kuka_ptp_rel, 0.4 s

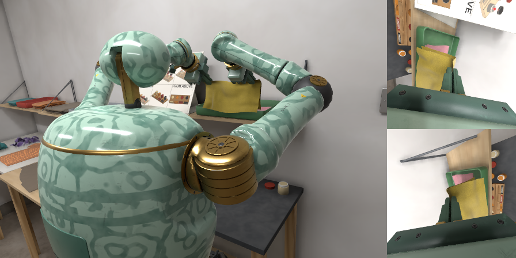R joints 109 17 -65 99 100 -131 26, 551 -56 501, 81 -1 -59, -59 1 -81, 2. L joints 135 34 -97 106 102 -95 13, 551 132 498, 81 1 -58, 58 0 81, 2. Torso joints 365. Base. Camera -308 -470 613, 74 61 -28, 61 -79 -9

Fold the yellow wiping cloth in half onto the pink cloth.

R: PTP_REL {A1 -2.75, A2 -4.12, A3 2.31, A4 -13.59, A5 -5.19, A6 5.27, A7 -12.46}
R: GRIP(0.0)
L: PTP_REL {A1 -4.93, A2 -4.34, A3 0.93, A4 -13.50, A5 1.77, A6 2.14, A7 -10.08}
L: GRIP(0.0)
